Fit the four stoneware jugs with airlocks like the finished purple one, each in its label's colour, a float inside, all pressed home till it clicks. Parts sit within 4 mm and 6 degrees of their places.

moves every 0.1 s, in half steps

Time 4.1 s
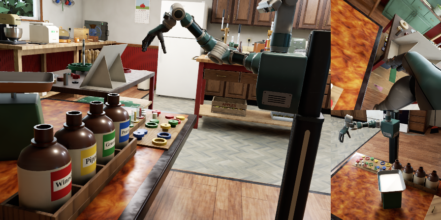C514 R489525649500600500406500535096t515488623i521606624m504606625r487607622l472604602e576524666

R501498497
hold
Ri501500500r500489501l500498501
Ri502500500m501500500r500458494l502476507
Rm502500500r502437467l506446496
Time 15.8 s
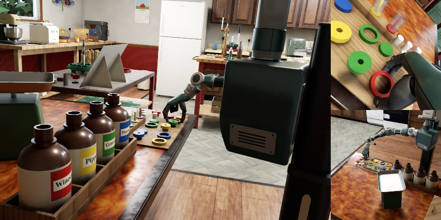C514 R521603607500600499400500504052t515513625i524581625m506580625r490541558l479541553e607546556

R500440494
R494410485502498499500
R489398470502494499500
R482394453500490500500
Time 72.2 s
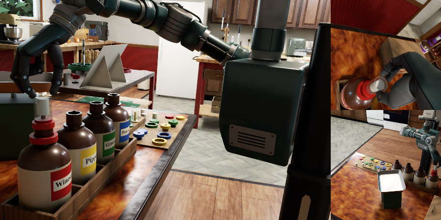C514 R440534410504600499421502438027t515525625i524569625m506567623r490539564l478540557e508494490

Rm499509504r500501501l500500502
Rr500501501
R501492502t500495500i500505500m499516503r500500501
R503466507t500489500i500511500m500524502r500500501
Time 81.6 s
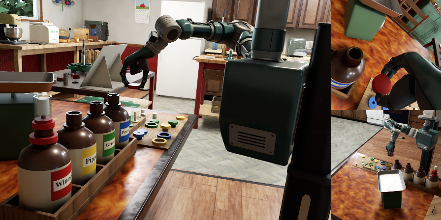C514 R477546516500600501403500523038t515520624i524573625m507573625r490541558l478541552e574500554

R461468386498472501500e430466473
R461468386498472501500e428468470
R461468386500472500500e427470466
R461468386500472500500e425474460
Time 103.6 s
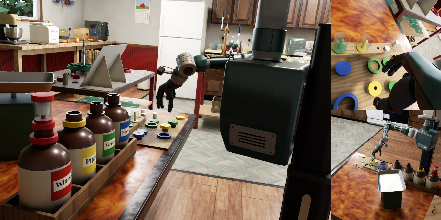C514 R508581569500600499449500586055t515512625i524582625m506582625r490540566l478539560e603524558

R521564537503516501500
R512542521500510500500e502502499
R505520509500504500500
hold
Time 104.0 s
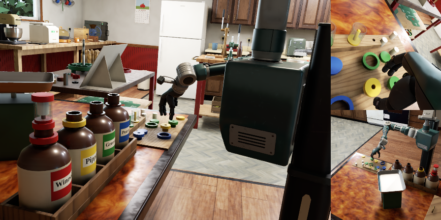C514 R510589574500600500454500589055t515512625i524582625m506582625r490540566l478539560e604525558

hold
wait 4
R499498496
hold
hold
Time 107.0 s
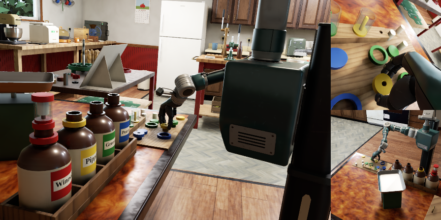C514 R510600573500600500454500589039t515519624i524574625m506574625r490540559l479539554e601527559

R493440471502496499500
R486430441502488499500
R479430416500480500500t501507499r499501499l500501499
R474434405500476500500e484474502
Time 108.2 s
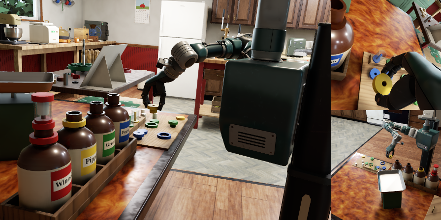C514 R495566523500600500419500559039t515519624i524574625m506574625r490541557l478541552e582510558

R463458397500470500500
R461458397500470500500
R461460397498472501500e425458473
R458460396498472501500e425456467
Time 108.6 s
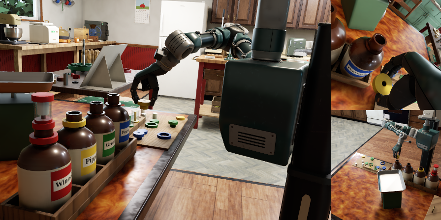C514 R488558502500600501409500541039t515519624i524574625m506574625r490541557l478541552e565501553

R458462396500472500500e424462463
R454464398500470500500e424468458
R453466398498470501500e425474454
R451466401498472501500e428476452
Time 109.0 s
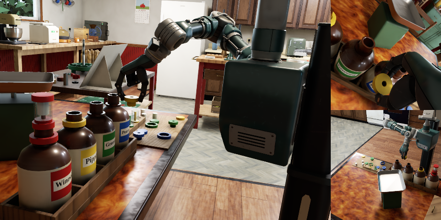C514 R479550481500600501402500522039t515519624i524574625m506574625r490541557l478541552e549494544

R449468400498472501500e427482449
R445468401500472500500e427486444
R441472403500472500500e428494442
R438474404500472500500e432498440
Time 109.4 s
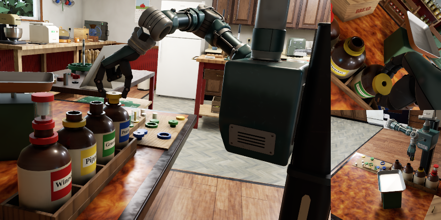C514 R468544461500600501400500502039t515519624i524574625m506574625r490541557l478541552e535490532

R431478409498472501500e434504440
R426480413498472501500e433512438
R429488426498476501500e442516443
R441494446500482500500
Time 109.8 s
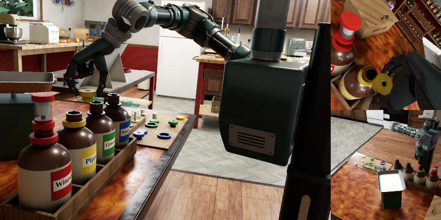C514 R453540444501600500401501483039t515519624i524574625m506574625r490541557l478541552e522492519

R459496466
R484498485499496503500
hold
R503500501
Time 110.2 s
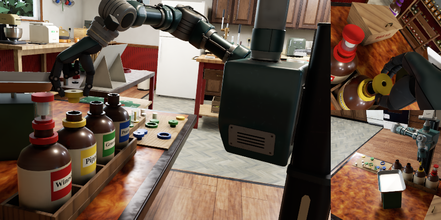C514 R448540440500600500402500479039t515519624i524574625m506574625r490541557l478541552e518493515

hold
R499502498
R501512497503500501500
R502526499
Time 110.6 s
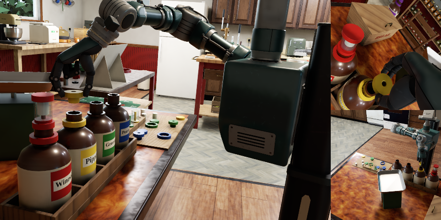C514 R448541440500600500402500479039t515519624i524574625m506574625r490541557l478541552e518493515

R504530499503500501500
R502528499
R501524497
R501524497
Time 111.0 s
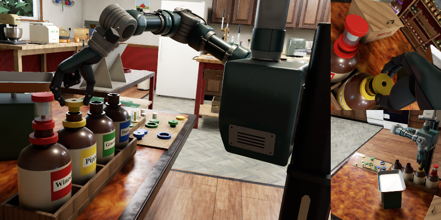C514 R448547440499600502402499479039t515519624i524574625m506574625r490541557l478541552e517496515

R501522497
R503522497t500505499i500497500r500501500
R503514497t500502500i500499500m500499500
Rt500499500i500501500m500501500r500499500
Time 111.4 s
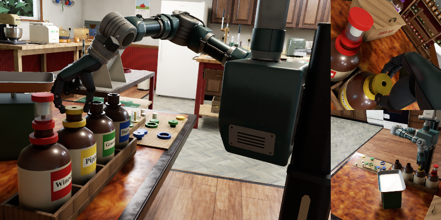C514 R448551440499600502402499479040t515519624i524574625m506574625r490542557l478541552e516498516

Rt500499500i500501500m500502500r500499500
Rt500498500i500502500m500502500
Rt500498500i500503500m500503500
Rt500498500i500502500m500502500
Rr500500502l501498502
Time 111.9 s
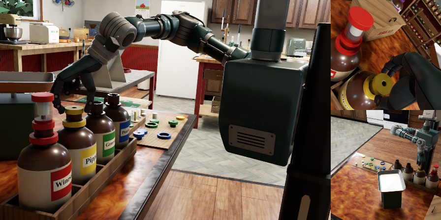C514 R448551440499600502402500479046t515516624i524577625m506577625r490541558l478541552e516498516

R502498499r500501504l501498505
R502484499r500499505l500499505e504490500
R507470502497500499500r500499504e510486503
R521472505r500499503l500500502e516486513
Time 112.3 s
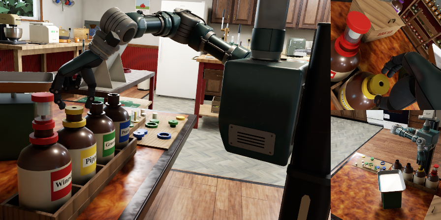C514 R449547440500600501402500479046t515516624i524577625m506577625r490540563l478539557e517496516

R535486508r500500502l501500502e519492521
R534498506r500500502e515494518
R523506504
R511512500r500500501l500500501
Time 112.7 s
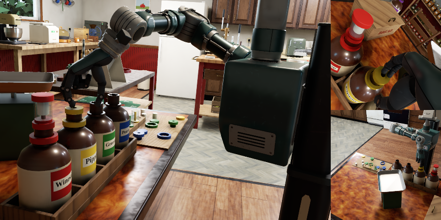C514 R454547442500600500402500479046t515516624i524577625m506577625r490540565l479539559e520494519

R503516497
R501522497i499501500
R501530497m500501500
R501538497500500496500
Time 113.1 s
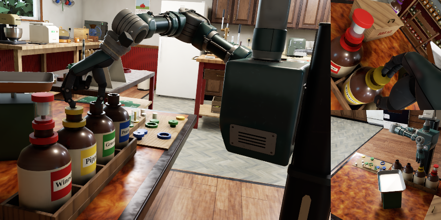C514 R454548442497600499402497479046t515516624i524576625m506577624r490540566l479539560e520495520

R501544497i500502501m501502501
R504544499
Ri500503501m501503502
Ri500504501
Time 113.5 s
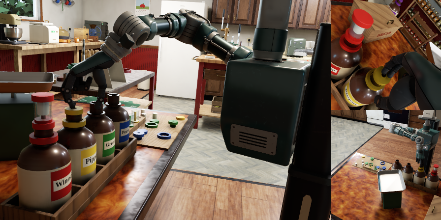C514 R454548442495600498402495479045t515516624i524576624m506576624r490540566l479539560e520496521

Ri500504502m501504503
hold
R504528499i500505502
R502506499m501505503
R503474507t500501500
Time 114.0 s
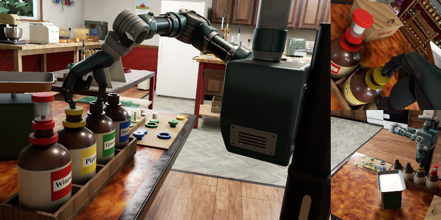C514 R454547442498600499402498479047t515516624i524579626m506578626r490540566l479539560e520496520

R504438522503502492500m501503502e522472507
R510424550501508497500i500499500m501500500e539466524
R519442578501516497500i500497499m500497498e550476541
R520474602501524497500m499497498e555494554
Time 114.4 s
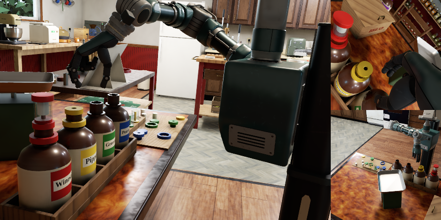C514 R456535454500600500401500486046t515517624i524578626m507578626r490540566l479539560e527491525

R519496611502526499500e557506560
R519508611502526499500e559510559
R520514608500526500500e559514554
R519520606502526499500e558518551
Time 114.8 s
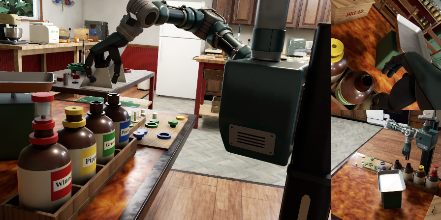C514 R460537477500600499400500505046t515517624i524578625m506577625r490540566l479539560e539492537

R519524606502526499500e556522547
R518526604502526499500e555524543
R518528604500528500500e554526541
R518532604502528499500e553528538
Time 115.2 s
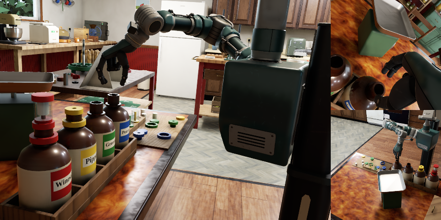C514 R463542499500600499403500524046t515517624i524578625m506577625r490540566l479539560e550497546

R518534604502526499500e551528534
R518536604502526499500e550530530
R518536602500526500500e549530526
R518538602500526500500e545532523
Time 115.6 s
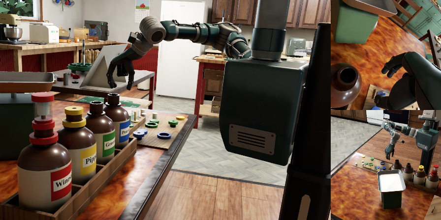C514 R467550521500600499409501541046t515517624i524578625m506577625r490540566l479539560e560502552

R518538602502526499500e542530520
R517540601503526501500e539530517
R516542599503526501500e534530515
R519544600502526499500e531530514
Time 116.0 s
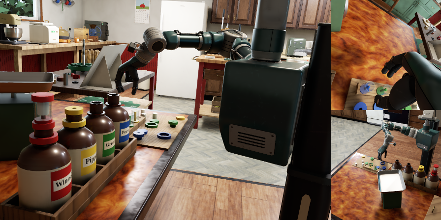C514 R470558542500600500418500557046t515517624i524578625m506577625r490540566l479539560e568508556

R519544600500526500500e526530512
R518546598500528500500e521528509
R516548599502528499500e515524507
R517550594502526499500e511526506
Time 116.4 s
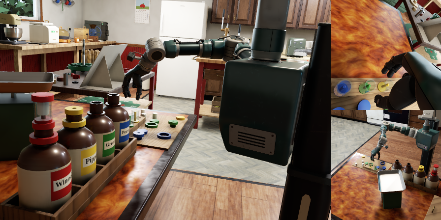C514 R473568563501600500430501571046t515517624i524578625m506577625r490540566l479539560e573514558

R516554592501526502500e507528506
R514550582501522502500e506520504
R512542564503516501500e499516503
R509526540502508499500
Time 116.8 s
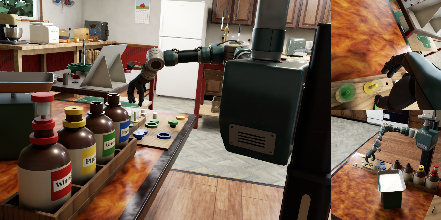C514 R476578579500600500440500580046t515517624i524578625m506577625r490540566l479539560e574518559

R504512516
hold
hold
hold
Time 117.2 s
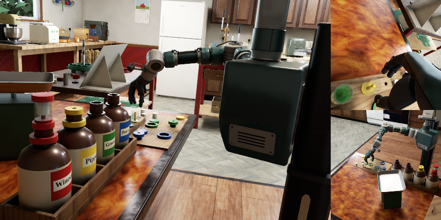C514 R476579580500600500441500581046t515517624i524578625m506577625r490540566l479539560e574519559

R499516496t500501500
R496536495t500505500i500497500m500498500r500500499l500500499
R497550497t500502500i500498500r500500501l501500500
R499546496501500502500t500502500r500500501
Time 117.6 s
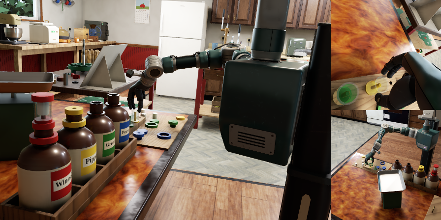C514 R475586580501600500441500581041t515519624i524576625m506576625r490540566l479539559e572521559

R501536497t500499500i500499500m500499500
R503526497
R501512497
hold
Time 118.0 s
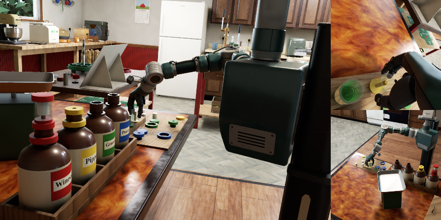C514 R475591580500600500441500580041t515519624i524575625m506575625r490540566l479539560e572524560

R499498498
Rt500503500i500498500m500498500
Rt500508500i500492500m500492500
Rt500512500i500489500m500488500
Rt500504500i500498500m500498500r500500499l500500499
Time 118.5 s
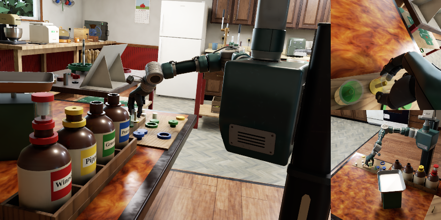C514 R475591580500600500441500581030t515523625i524569626m506568626r490540566l479539560e572524560

Rt501508498i499498499m500500499r500500497l500500498
Rl500500497
Rt501510498i499493499m500494499r500500497
Rm500494499r500500497l501501497
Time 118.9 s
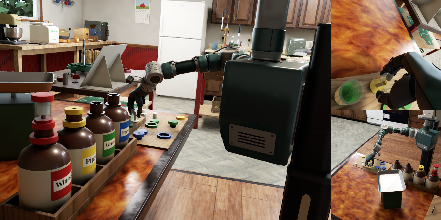C514 R475591580500600500441500581029t515525624i524570626m506569625r490540563l479539557e572524560

Rr500500497
Rr500500497l501501498
Rr500500497l500500498
hold
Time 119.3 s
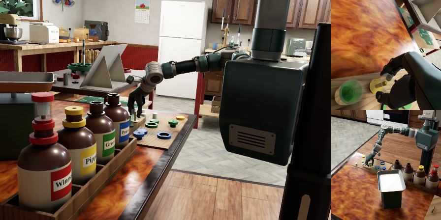C514 R475591580500600500441500581029t515524625i524569626m506568625r490540559l479540553e572524560

R501484497r500501497l500500498
R501458497
R499426492500498500500e506474498
R495402482502494499500r500501499l500501499e505464496
